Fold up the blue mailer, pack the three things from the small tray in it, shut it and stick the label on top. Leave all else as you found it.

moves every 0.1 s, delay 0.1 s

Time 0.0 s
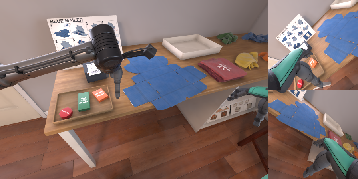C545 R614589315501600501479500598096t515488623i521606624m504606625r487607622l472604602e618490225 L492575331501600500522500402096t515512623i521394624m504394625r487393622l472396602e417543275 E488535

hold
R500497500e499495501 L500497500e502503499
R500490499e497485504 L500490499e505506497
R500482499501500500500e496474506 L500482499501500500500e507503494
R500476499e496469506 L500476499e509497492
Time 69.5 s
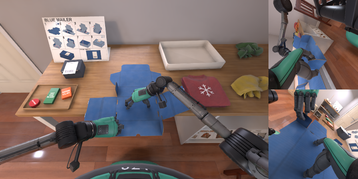C552 R512643331497600502400497497096t515488622i524606624m506607625r490540566l479539560e584593267 L481634298499586550400500499026t515473625i524432625m506432625r490460566l479461560e386568236 E500549

Lt500495500i500505500m500505500
Lt500495500i500505500m500505500
Lt500495500i500505500m500505500
Lt500495500i500505500m500505500
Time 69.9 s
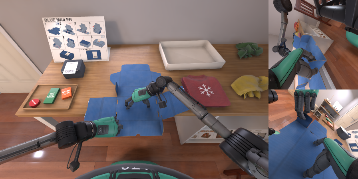C552 R512643331497600502400497497096t515488622i524606624m506607625r490540566l479539560e584593267 L481634298499586550400500499014t515467625i524439626m506439625r490460566l479461560e386568236 E500549

Rm498505500 Lt500495500i500506500m500505500
Lt500495500i500506500m500505500
Lt500495500i500506500m500505500
Lt499495500i500506500m500505500
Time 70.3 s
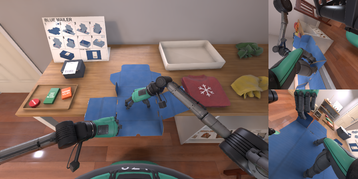C552 R512643331497600502400497497096t515488622i524606624m506607625r490540566l479539560e584593267 L481634298499586550400500499002t516462625i524445626m506445625r490460566l479461560e386568236 E500549

Lt500497499i500502499m500501499
Lt501489495i498506497m500504497r500500498l500500498
Lt502479491i497510495m499507495r500500497
Lt503474488i497513494m499510494l501500497
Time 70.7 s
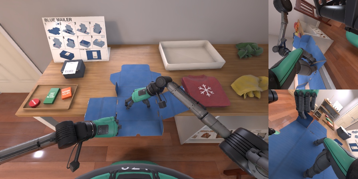C552 R512643331497600502400497497096t515488622i524606624m506607625r490540566l479539560e584593267 L481634298499586550400500499000t515460624i524446626m506447624r490460565l479461559e386568236 E500549

L500497505497500499500t503476489m499510495r500500497
L501494509495500499500i497513494r500500497l501499497
L501492513493500499500
L500491516491500498500r500500497l500500498
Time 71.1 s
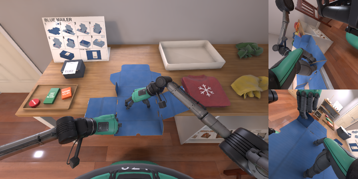C552 R512643331497600502400498497096t515488622i524606624m506607625r490540566l479539560e584593267 L481633300500590545400501499000t516459624i524446625m506446625r491460561l479460555e387568239 E500549

L499491519490500498500r499500497l500500498
L500491522490500498500
Rt500504501m500504501 L501491524490500497500i497512495m499511494r500499497l500499498
L501493525489500497500
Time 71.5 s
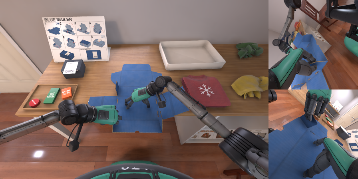C552 R512643331498600502400498498096t515488622i524606624m504607625r490540566l479539560e584593267 L482630307503595530400504499000t516459624i524447625m507445625r490460558l479460553e389569247 E500549

L501496527489500498500
R502517497m502504502 L501499527490500498500m498513493r499499499l500499498
L500502527490500497500
Rm503503501 L499505526490500497500
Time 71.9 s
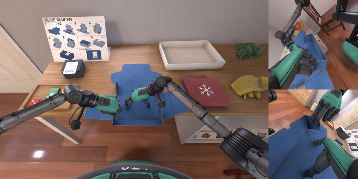C552 R512643331497600502400497498096t515489623i524606624m504608626r490540566l479539560e584593267 L482629315507599513400507499000t516459624i524447625m507445626r490458557l478458551e394573255 E500549

L499507524491500498500t501478490m498514492r500499499
R501518497t501504501m504502500 L499509521492500498500
L499509518493501498500
Rt501504501 L499509515494501499500
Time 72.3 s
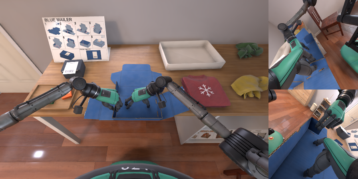C552 R512643331498600502400498498096t515489623i524606624m505608625r490540566l479539560e584593267 L482632322510600500400510499000t516459624i524447625m509445626r490458556l478458551e400576261 E500549

Rm504502501 L500506510
Rm504501501 L500503506499499500500
hold
L499502504
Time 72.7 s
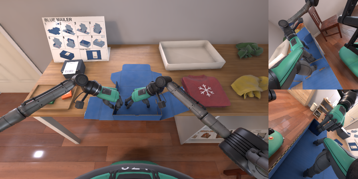C552 R512643331498600502400498499096t516489623i524606624m506608625r490540566l479539560e584593267 L482633323510599496401510499000t516459624i524447625m509445626r490458556l478458551e402577263 E500549

Rm504500501 Li497510496m496515491r500499500
Rt500504501
hold
L500501502500500500500
hold
Rm504499502
hold
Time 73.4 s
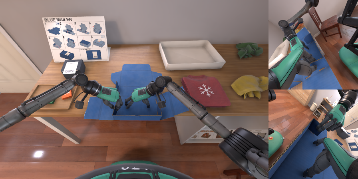C552 R512643331497600502400497499096t516488623i524606624m506607625r490540566l479539560e584593267 L482632323510599496401510499000t516459624i523447625m510445626r490457556l478458551e402577263 E500549

Lt502480492i498509497
Rt499504501 L499502504t501491497i499504499m498507497
L499502505501499500500t500501500i500499500m500499500
hold
Rm504499501 Lt499501500i500498500m500498500
Lt499501500i500498500m500498500
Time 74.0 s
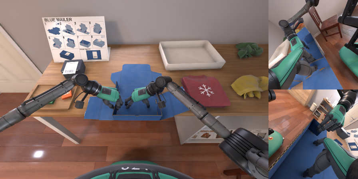C552 R512643331497600502400497499096t516488623i524606624m506607625r490540566l479539560e584593266 L482632323510599496401510499001t517461624i523446625m510444626r490457556l478458551e402577263 E500549

Lt500503500i500496500m501496500
Rm504498501 Lt499511500i500488500m501491499r500502503l500502504
Lt499515500m499488499l500501503
Lt499515500i501486500m497488499r500502507l501502506
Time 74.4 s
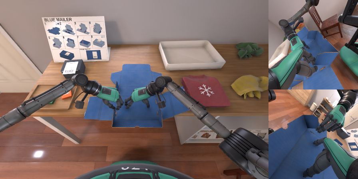C552 R512643331498600502400498499096t516488623i524606624m506607625r490540566l479539560e584593266 L482633323510599497401510499014t516467624i523439625m510437626r490458557l478459552e402577263 E500549

Rm504498502 Li500491500r500500504l501501503
Rt498504500 Lm498496500r500501503l500500502
Lm499499500r500500502l500500502
Rm504497502
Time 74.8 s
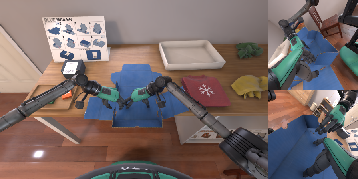C552 R512643331498600502400498499096t516488623i524606624m506607625r490540566l479539560e584593266 L482633323510599497401510499036t515479624i523427625m507427625r490459562l478460556e402577263 E500549

Rt498505501 Lm499500500r500500502
Lr500500502l500500502
hold
Rm504496503 L499500501
Lr500500501l501500501
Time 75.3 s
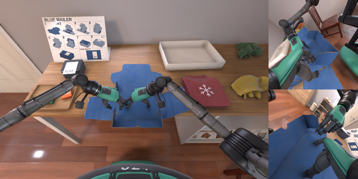C552 R512643331498600502400498499096t516488622i524606624m506607625r490540566l479539560e584593266 L482633323510599497401510499037t515479624i523427625m506427625r490459565l478461559e402577263 E500549

L499492504503500501500
Rt497506501 L498482507506501501500
L498475512508501502500
L497474517509501503500
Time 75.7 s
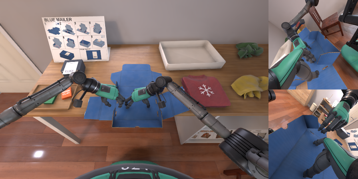C552 R512643331497600502400497499096t516488622i524606624m506607626r490540566l479539560e584593266 L481626326508600505400508500037t515479624i523427625m506427625r490459566l479461560e400575263 E500549

L497481531506501503500
Rm504496501 L498491547503501503500
L499498557501500503500
Rm504495501 L499500560500500503500
